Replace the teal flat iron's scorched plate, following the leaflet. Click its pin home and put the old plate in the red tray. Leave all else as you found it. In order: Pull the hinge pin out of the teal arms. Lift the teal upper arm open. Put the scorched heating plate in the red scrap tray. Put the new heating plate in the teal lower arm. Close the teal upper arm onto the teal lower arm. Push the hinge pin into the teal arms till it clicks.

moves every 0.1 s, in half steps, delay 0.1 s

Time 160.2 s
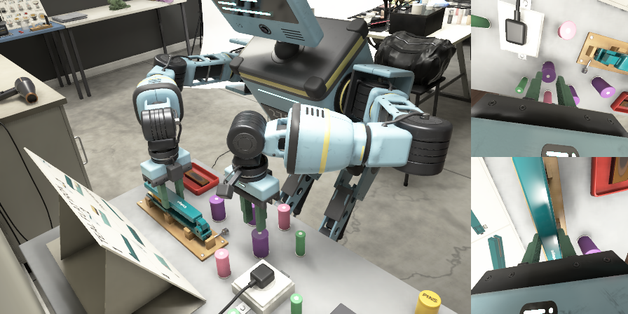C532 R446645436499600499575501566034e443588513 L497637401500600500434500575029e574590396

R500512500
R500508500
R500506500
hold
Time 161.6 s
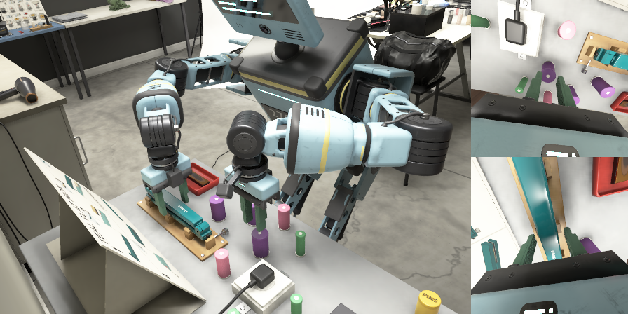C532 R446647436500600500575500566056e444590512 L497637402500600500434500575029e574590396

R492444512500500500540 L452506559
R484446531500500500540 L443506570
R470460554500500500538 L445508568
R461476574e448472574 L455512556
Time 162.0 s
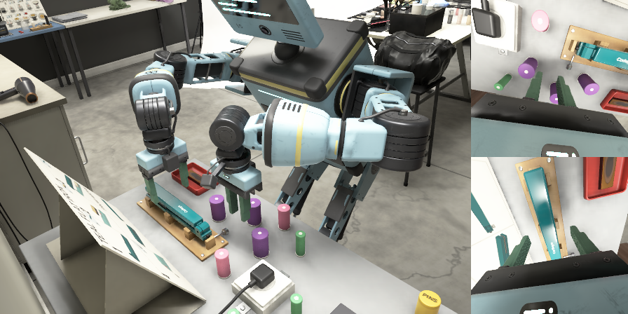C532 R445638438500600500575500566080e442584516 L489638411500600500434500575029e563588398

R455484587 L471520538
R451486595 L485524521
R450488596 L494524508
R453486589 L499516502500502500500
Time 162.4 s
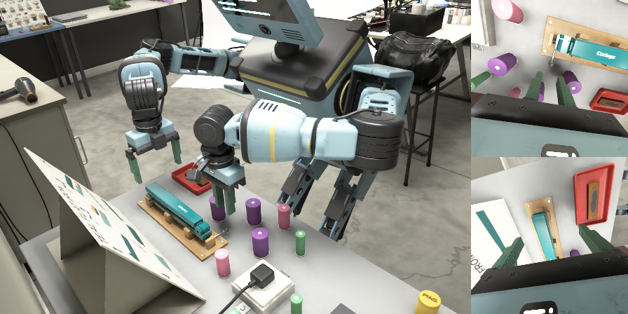C532 R435633458500600500575500566110e430580534 L481642422500600500434500575029e555589400

R459488576
R471492556e483496557
R482496537e492492540
R489498519
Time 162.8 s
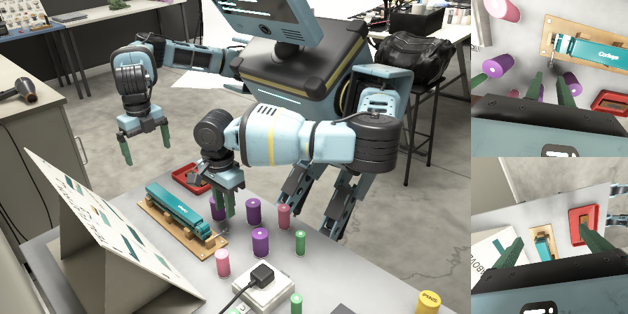C532 R426630475500600500575500566110e423579551 L481645422500600500435500576029e554590400

L500502500
hold
hold
hold
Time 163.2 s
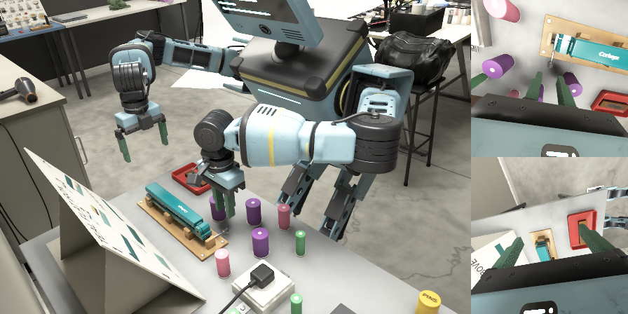C532 R425630477500600500575500566110e423578553 L481645422500600500435500576029e554590400

L500510500
L500524497
L500538497
L498546499
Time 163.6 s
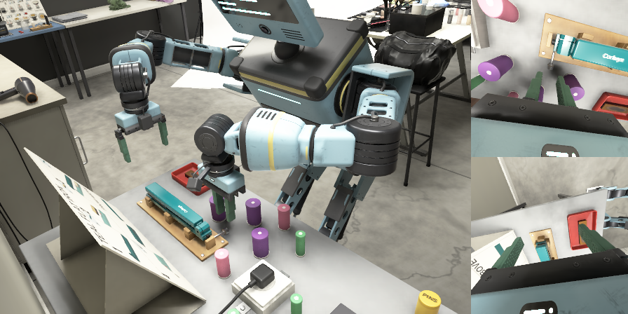C532 R425630477500600500575500566110e423578553 L481648422500600500435500576029e554592400

L500550500
L500546500
L501536498
L500522500e497506500
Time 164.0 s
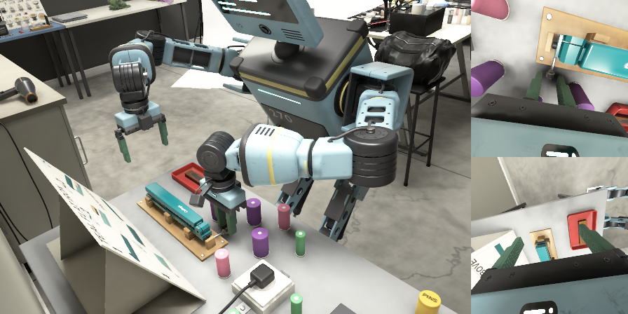C532 R425630477500600500575500566110e423578553 L480658422500600500435500576029e554597399

L500510500e500500500
Le500498500
hold
L500500500500500500471
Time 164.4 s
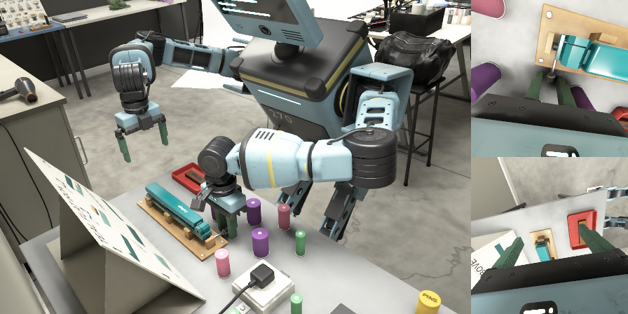C532 R425630477500600500575500566110e423579553 L481661422500600500435500576029e554598399

hold
hold
hold
hold
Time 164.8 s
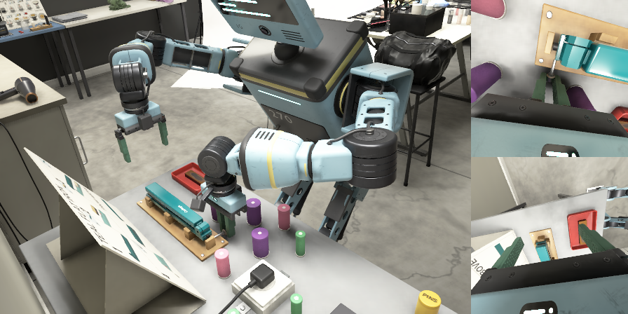C532 R425630477500600500575500566110e423579553 L481661422500600500435500576014e554598399

hold
L500490500503500497500
L502476501505500494500
L500464503508500491500
L499458507509500489500
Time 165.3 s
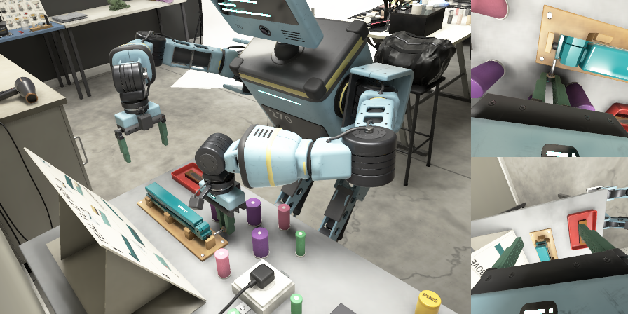C532 R425630477500600500575500566110e423579553 L481657422503600503435500576014e553597399

L492466509508500491500
L487480512506500492500
L488492508504500495500
L492498501
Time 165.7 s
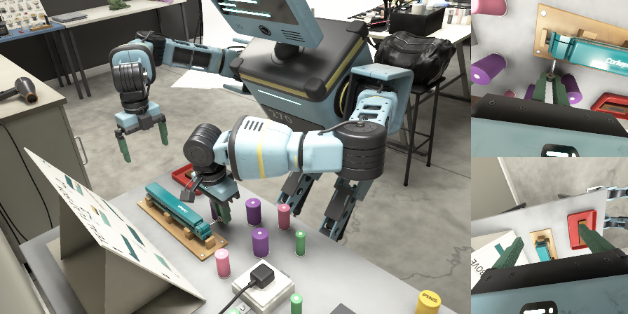C532 R425630477500600500575500566110e423579553 L479651424509599508435500576014e549594401

hold
L498500499
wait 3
L498500499
L495498496
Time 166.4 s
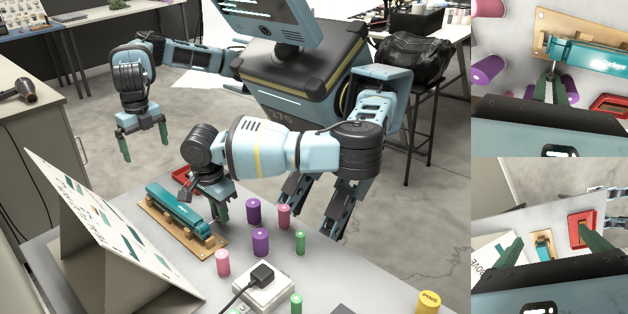C532 R425630477500600500575500566110e423579553 L478651424510599508435500576014e548594402

L492498494
L491500492
L491500492
L491500492
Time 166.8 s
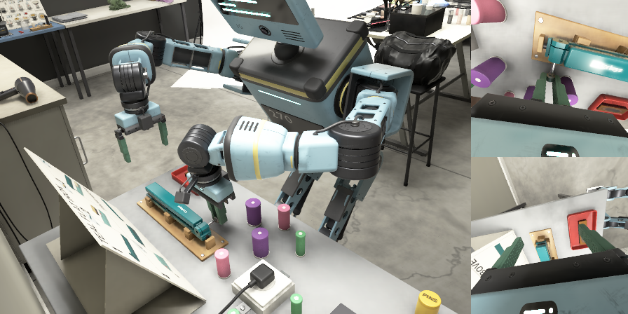C532 R425630477500600500575500566110e423579553 L477651423510599509435500576014e547595402

L492500494
L492500494
L491498492
L491500492
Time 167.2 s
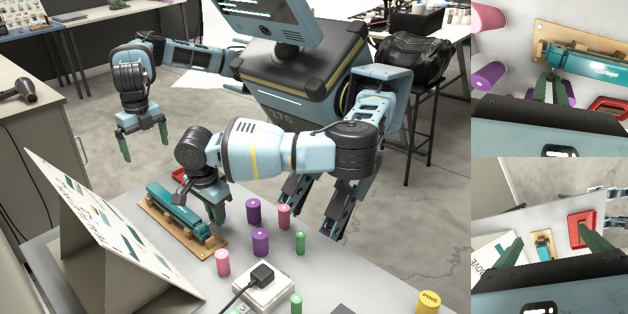C532 R425630477500600500575500566110e423579553 L475651421510599509435500576014e545595403

L494500495500500500500
hold
hold
L500500500500500500510
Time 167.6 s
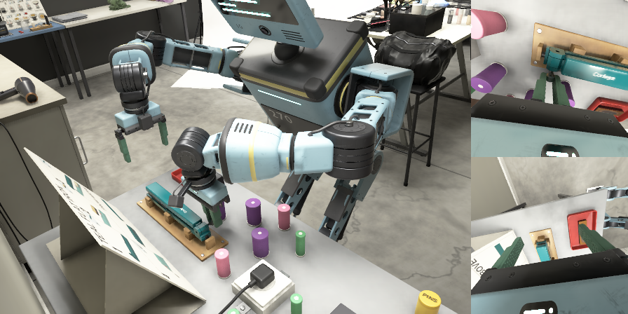C532 R425630477500600500575500566110e423579553 L474651421510599509435500576014e545595403

hold
hold
hold
L502500501499500502500
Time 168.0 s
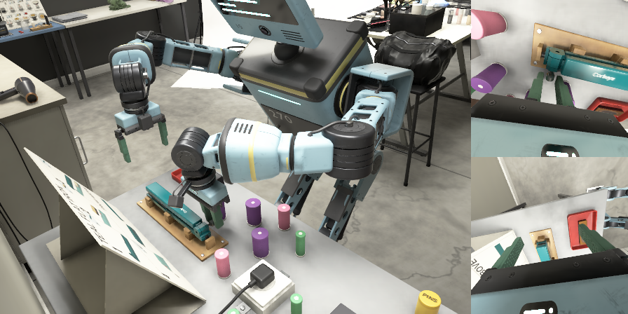C532 R425630477500600500575500566110e423579553 L474651420510599509435500576024e545595403

L505502504496500505500
L508504506494500508500
L511506509491500511500e525492489
L512506510490500512500e523490491
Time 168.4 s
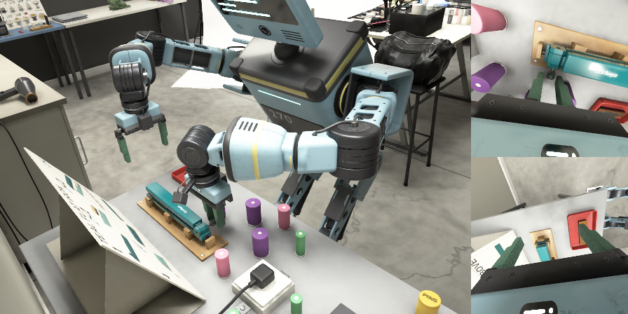C532 R425630477500600500575500566110e423579553 L475651421507600506435500576024e547595402

L508504506492500509500
L505506504496500505500
hold
hold
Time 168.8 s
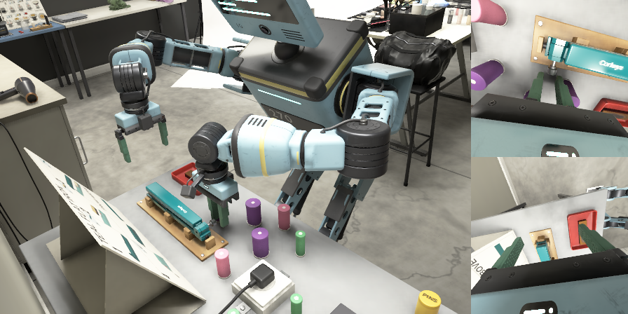C532 R425630477500600500575500566110e423578553 L477652423500600500435500576024e550593401

L500500500500500500476
hold
hold
hold
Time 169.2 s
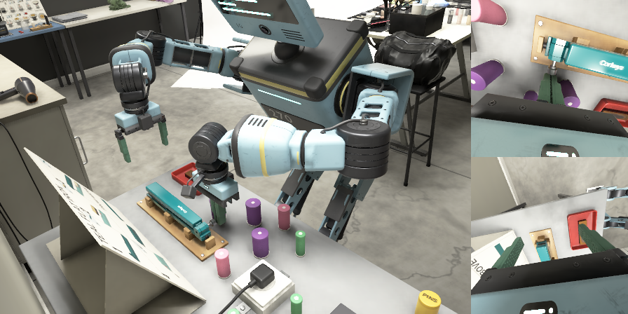C532 R425630477500600500575500566110e423578553 L477652423500600500435500576000e551594401

hold
L497500497
L492500494
L489500491
L488500490
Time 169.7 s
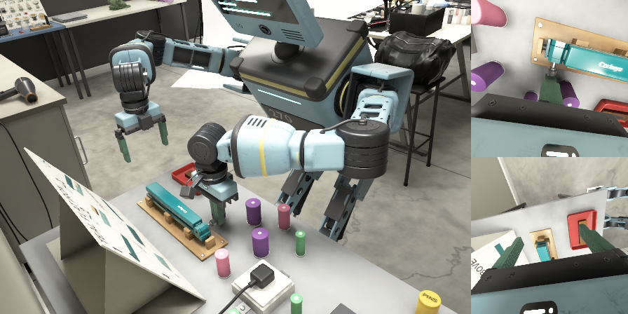C532 R425630477500600500575500566110e423578553 L476652423500600500435500576000e550594401

L486502488
L485502487
R498502499 L486502486
L489504488
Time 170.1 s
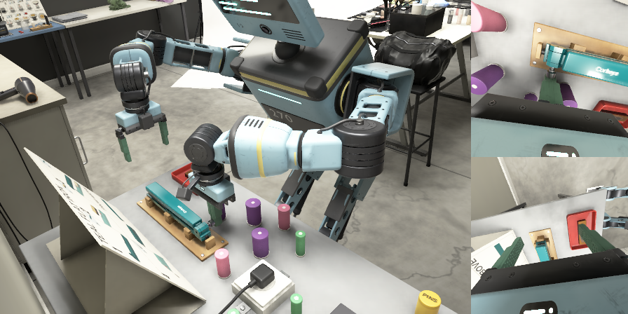C532 R425630478500600500575500566110e423578553 L475652422501600501435500576000e549594402

L492502494
hold
hold
L503500500
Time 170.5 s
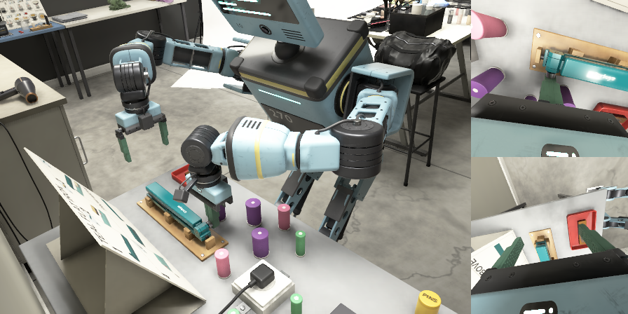C532 R425630477500600500575500566110e423578553 L473652420500600501435500576000e548594402

L509498505
L509482508
L506462505500500500540
L512440502500500500540
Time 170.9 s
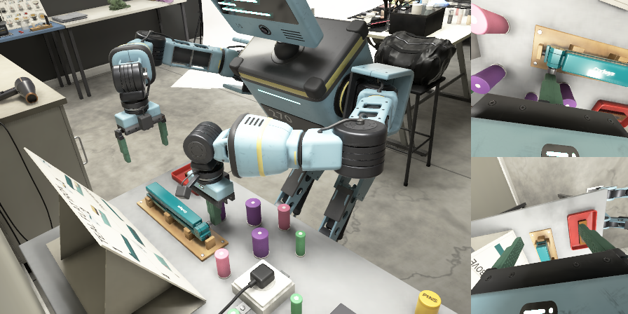C532 R425630477500600500575500566110e423578553 L474649421500600500435500576000e549593401

L521426500500500500540
L542430496500500500540e539460494
L559442492500500500540e554468488
L560460494500500500540
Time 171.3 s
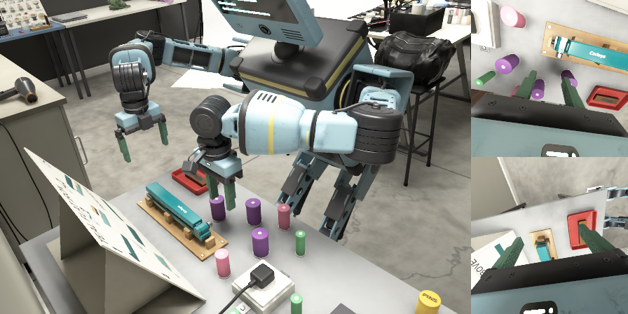C532 R425630477500600500575500566110e423578553 L481635421499600500435500576058e554586401

L549472494501500498540
L532482496501500498530
L518490497
L508496499
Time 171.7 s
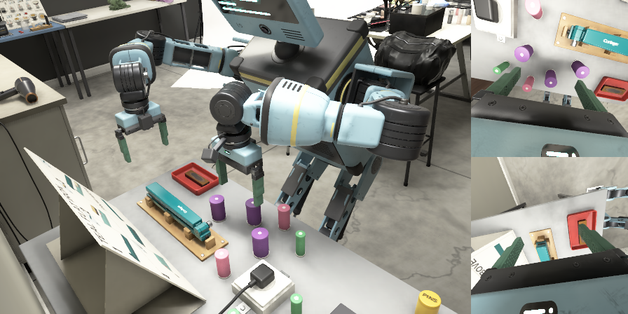C532 R425630477500600500575500566110e423578553 L491629420500600500435500576109e564584399

L503498500
hold
hold
hold
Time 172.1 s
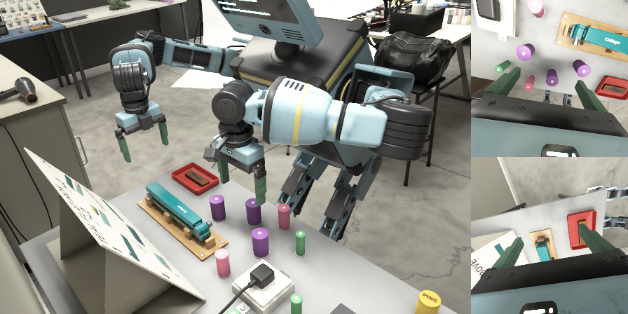C532 R425630477500600500575500566110e423578553 L492629419500600500435500576109e565584399

hold
hold
hold
hold
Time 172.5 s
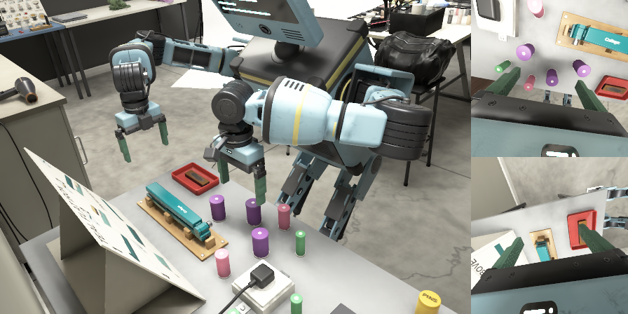C532 R425630477500600500575500566110e423578553 L492629419500600500435500576109e565584399

done
